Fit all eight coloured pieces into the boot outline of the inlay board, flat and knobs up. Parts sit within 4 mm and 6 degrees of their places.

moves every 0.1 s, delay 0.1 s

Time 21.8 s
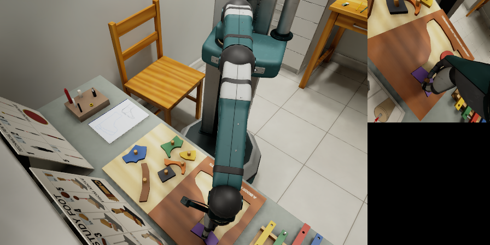C549 R515696311471585457542552574000t517539623i518561608m506543574e535604392

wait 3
Rt500497501
hold
Rt500498500
Rt500499500
hold
hold
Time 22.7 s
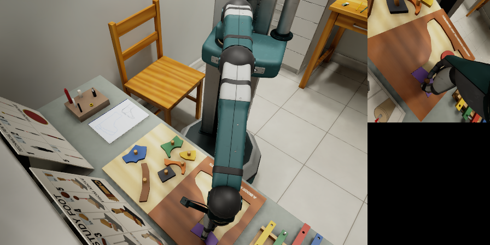C549 R515696311471585457542552574002t518535623i519559608m506543574e535605392

Rt501499500
hold
hold
Rt500497500
hold
Rt500497500
Rt500497500
Rt500497500
Rt500497500
Rt500497500
hold
Rt501499500
Rt501500500
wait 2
R500496501t497500501
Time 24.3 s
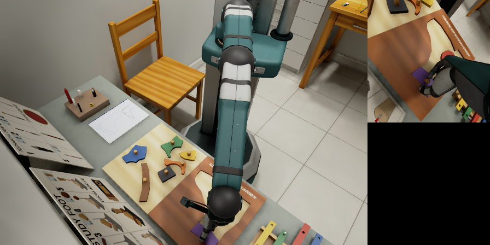C549 R515696311471585457542552574008t518528623i519559608m506543574e535605392

R501492502
R501488502497499500500t497499501
R500485502495500501500
R497484510496503501500
R493485520499506500500
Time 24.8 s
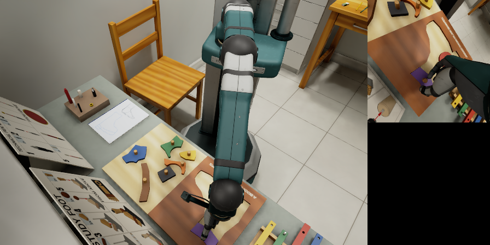C549 R515691311470583453541556572009t515528625i519559608m506543574e535596393

R489487533500511500500
R486491543500514501500
R485495548500515501500
R484498549500516500500
R484500548500516500500
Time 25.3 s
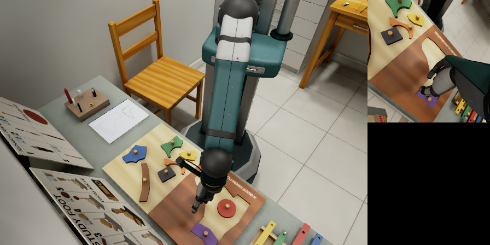C549 R509686330460582458554558561009t515527625i519559608m506543574e532573402

R484500548500516500500
R485500548500516500500
R485500548500516500500
R484500547500516500500
R484501547500515500500
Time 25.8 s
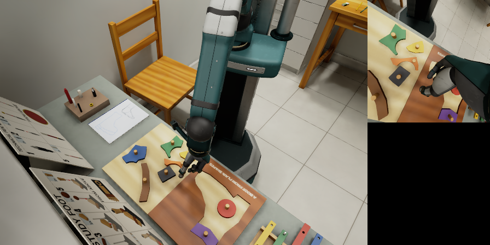C549 R499685360447581473571559539009t515527625i519559608m506543574e526557414

R484502548500515500500
R484503547500516500500
R484505547500516500500
R485508545500515500500
R489508533500511500500
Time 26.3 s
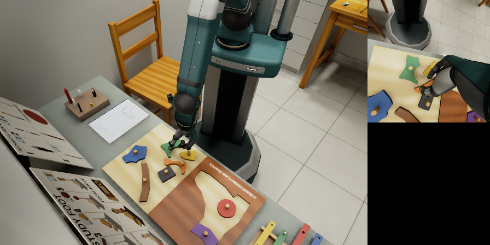C549 R492687385441580487578560518009t515527625i519559608m506543574e521551422

R493507519500507500500
R497505509
hold
R500500500500500500500
hold
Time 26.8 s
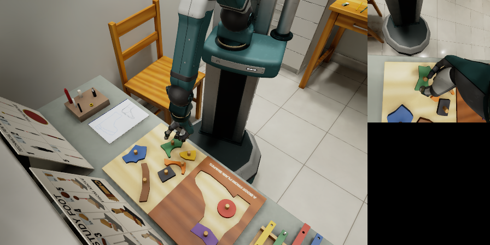C549 R488690395440580494579560508009t515527625i519559608m506543574e517551425

hold
R501505500t500498500
R501509500
R500511500
R499510500
R500508500
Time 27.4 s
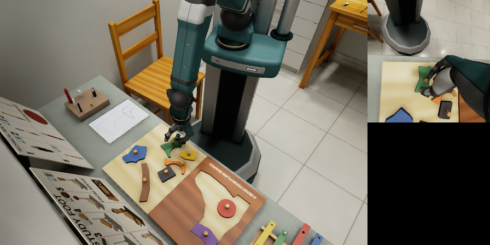C549 R488694395440580494579560508011t515526625i519559608m506543574e516553423

R500506500
hold
R500501500
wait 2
Rt501497500
Rt500502500
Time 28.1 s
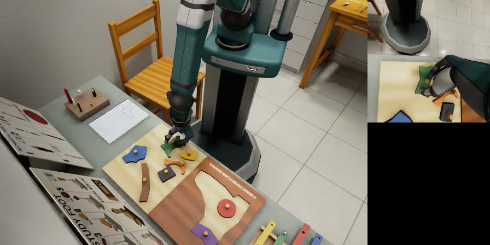C549 R488696395440580494579560508012t515524625i519559608m506543574e515555421

Rt500506499
hold
Rt500506499
Rt501506499
Rt501506499
Rt501506499
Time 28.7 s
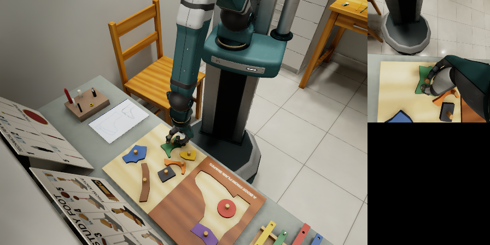C549 R488696395440580494579560508002t516534623i519559608m506543574e515555421

Rt502506499
Rt502506499
Rt502506499
Rt501505499
R500500500t500504499
R500497500
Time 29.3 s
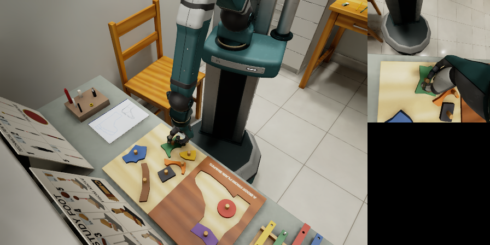C549 R488696395440580494579560508000t517538623i518560608m506543574e515555421

R500492500
R500485500
R500480500
R500481500
R500484500
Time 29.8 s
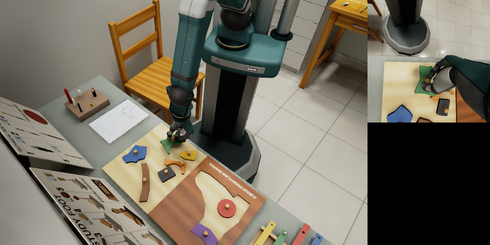C549 R488689395440580493579560508000t517538623i518560608m506543574e517551425

R500491500
R500497500
hold
hold
hold
R501500498500504500500
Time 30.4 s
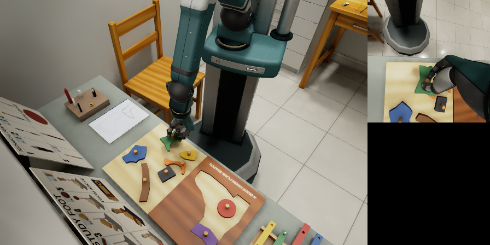C549 R488686395440580494579560508000t517538623i518560608m506543574e519548427

R502500494500508500500
R503500490500513500500
R504500488500517500500
R505500488500519500500
R505500487500519500500
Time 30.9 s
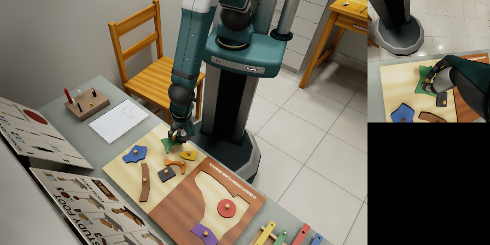C549 R490686391440580507579560491000t517538623i518560608m506543574e520550424

R505500487500519500500
R505500487500519500500
R505500487500519500500
R504500487500519500500
R504500487500519500500
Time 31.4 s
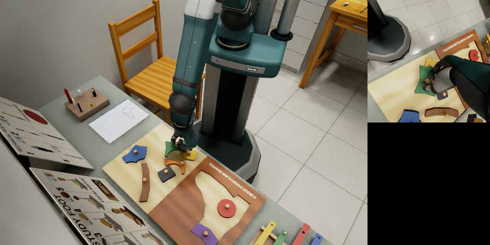C549 R493686385446580527572560465000t517538623i518560608m506543574e520553421

R504500487500519500500
R504500487500519500500
R504500488500519500500
R504500488500519500500
R503500488500519500500
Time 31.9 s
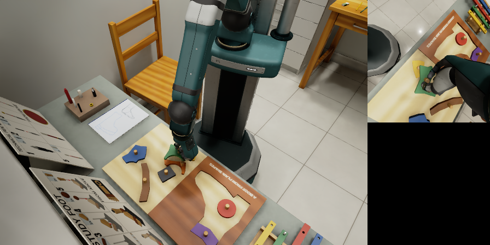C549 R495686379459580545555560442000t517538623i518560608m506543574e521556418

R503500488500518500500
R504500488500519500500
R504500488500519500500
R503500488500519500500
R503500488500519500500
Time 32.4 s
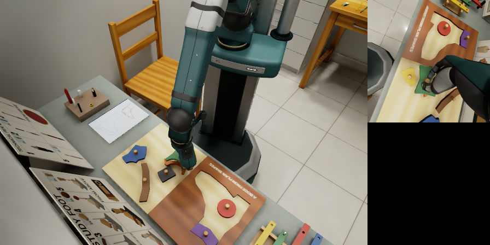C549 R498686372480579558527561426000t517538623i518560608m506543574e521560414

R504500489500519500500
R504500489500519500500
R503500489500519500500
R503500489500519500500
R503500489500518500500
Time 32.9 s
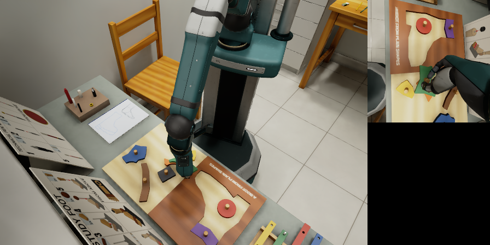C549 R501686366502579562499562421000t517538623i518560608m506543574e521563412

R503499488500519500500
R503500489500519500500
R504500490500519500500
R504500490500519500500
R504500489500519501500
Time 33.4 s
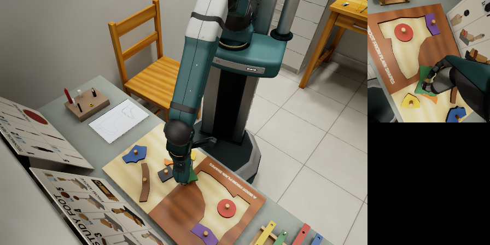C549 R503686359523579557470562427000t517538623i518560608m506543574e521565410

R503500490500519500500
R503500490500519500500
R504500490500519500500
R504500490500519500500
R504500490500519501500
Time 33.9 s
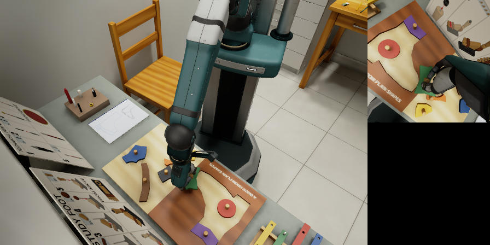C549 R506686353542578546446562443000t517538623i518560608m506543574e521567409

R504500491500519500500
R504499491500519500500
R504499490500519500500
R504500490500518500500
R505500490500519500500
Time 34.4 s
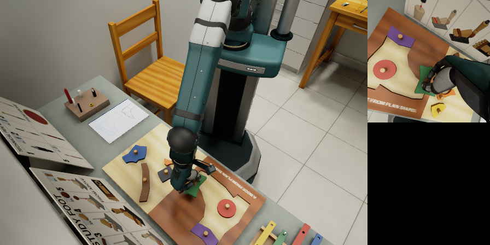C549 R509686347555579528429562467000t517538623i518560608m506543574e523568407

R505500491500519500500
R505500491500519500500
R505500491500519500500
R505500490500519500500
R505500491500519500500
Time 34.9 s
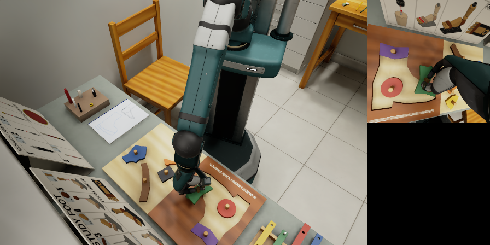C549 R511686341561579507421561495000t517538623i518560608m506543574e524569406

R505500491501519500500
R505499491501518500500
R503499494500511500500
hold
hold
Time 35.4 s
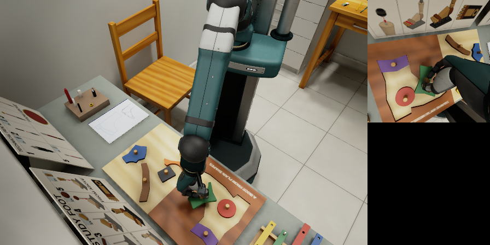C549 R514686336560580491422560518000t517538623i518560608m506543574e526570405

R502500496500508500500
R505500492500516501500
R506500491500519501500
R506500491500519501500
R506500491501519501500
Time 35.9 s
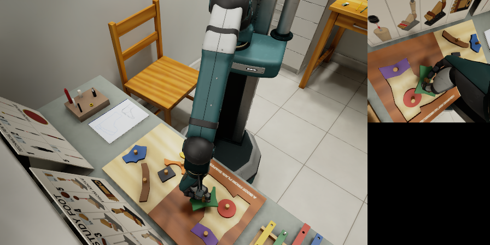C549 R515686332555580477428560535000t517538623i518560608m506543574e528571404

R506500490501519501500
R506500490500519501500
R506499490500519501500
R507500490500519501500
R507500490500519501500
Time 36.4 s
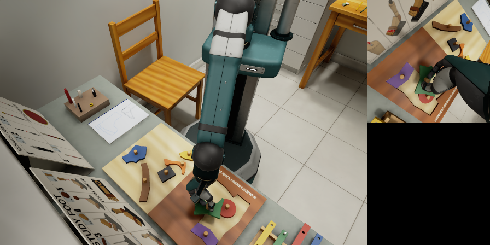C549 R518686326543581460445559559000t517538623i518560608m506543574e531574402

R507501490500519501500
R507501490500519501500
R507502490501519501500
R506504490501518501500
R504504493500513501500
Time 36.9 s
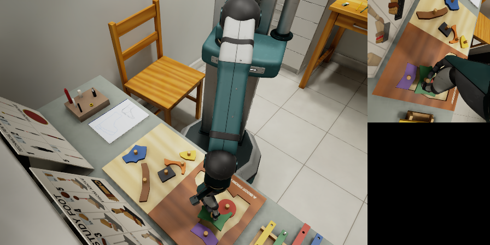C549 R521686321526582449467557575000t517538623i518560608m506543574e534577399

R503505496500507500500
R501507498500503500500
R500511500
R500511500
R500507500
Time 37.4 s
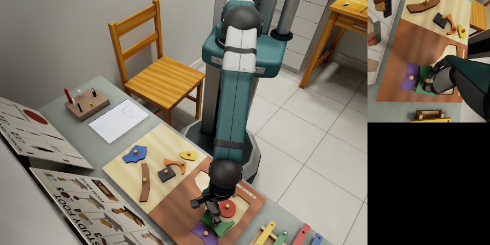C549 R522690318518582446477557579000t517538623i518560608m506543574e535581397

R500503500
hold
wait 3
R499501501
R499502501
R500503500
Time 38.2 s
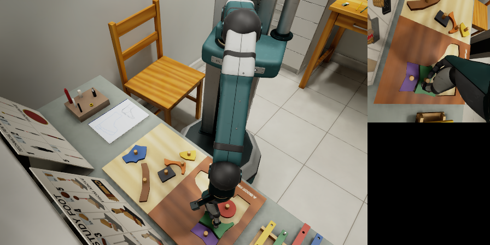C549 R522693318519582446477557579000t517538623i518560608m506543574e535583397

R500503500
R500503500
R500503500
R500503500
R500503500
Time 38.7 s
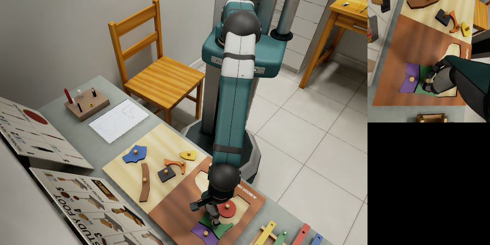C549 R522695318519582446477557579000t517538623i518560608m506543574e535584396

hold
hold
hold
R499500500
R499501499
hold
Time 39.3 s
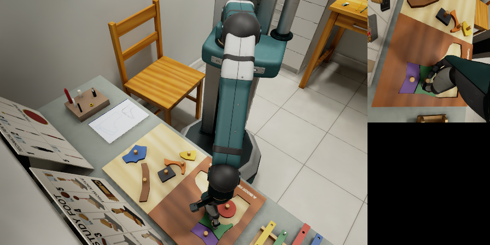C549 R522695318519582446477557579000t517538623i518560608m506543574e535585396

R500502500
hold
R500502500
hold
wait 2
Rt500497500
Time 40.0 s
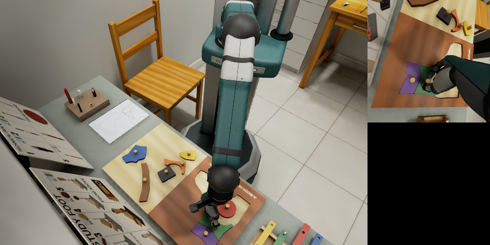C549 R522696318519582446477557579000t517538623i518560608m506543574e535585396

hold
hold
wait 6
R500496501t502499501
R499492502
R499488502499501500500
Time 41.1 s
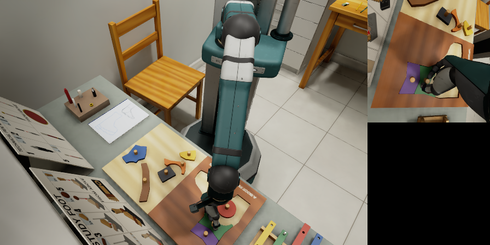C549 R522695318519582446477557579002t518535624i519559608m506543574e535584397

R501485502498501500500
R507486507498502500500
R513489514499503500500
R521494523499506500500
R526500528499508500500
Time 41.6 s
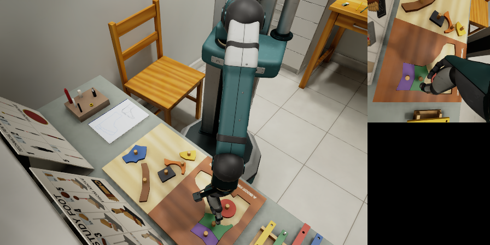C549 R526689323515581443480559578002t519534624i519559608m506543574e538573401

R521504523499506500500
R513505514500504500500
R505503506500502500500
hold
R500500501
